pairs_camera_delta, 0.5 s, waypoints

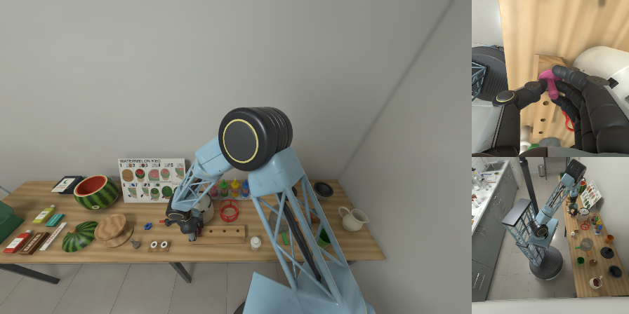R -210 376 825, 5 67 74, -11 -73 67, 10, tips 0 -16 174, 30 11 176, 0 18 178, -30 12 176. Base. Head 22 41. Camera 932, 0 -75 -66

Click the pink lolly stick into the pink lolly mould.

position x=+0 y=-47 z=-39 grip=-10 thumb thumb_x=+0 thumb_y=+7 thumb_z=-2 index index_x=+0 index_y=-2 index_z=+0 middle middle_x=+0 middle_y=-9 middle_z=-3 ring ring_x=+0 ring_y=-1 ring_z=+0 | base forward=+0 left=+0 turn_left=+0.0
